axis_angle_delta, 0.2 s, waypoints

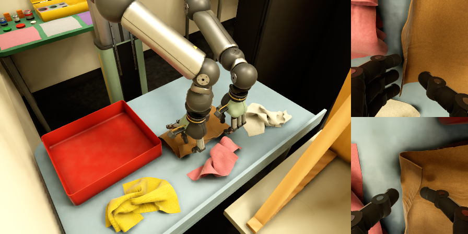R 572 -90 49, -13 -1 -99, -99 0 13, 27, tips 0 -23 145, 23 101 131, 0 21 146, -23 100 131. L 581 80 54, -12 0 -99, -99 0 12, 25, tips 0 21 145, 23 -19 146, 0 -22 147, -23 -19 147. Base. Camera 974 -440 714, -58 41 -70, 60 80 -2

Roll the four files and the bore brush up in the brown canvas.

right position: -0.2 0.0 0.2; rotation: -0.08 -1.00 -0.05 0.8; gripper: 3.0; thumb: 0.0 -0.2 0.0; index: 0.0 0.2 -0.2; middle: 0.0 0.1 0.0; ring: 0.0 0.2 -0.1
left position: -0.1 0.0 -0.1; rotation: -0.09 -1.00 0.01 0.8; gripper: 3.0; thumb: 0.0 0.4 0.0; index: 0.0 -0.4 0.0; middle: 0.0 -0.2 0.0; ring: 0.0 -0.4 0.0
base: 0.0 0.0 0.0
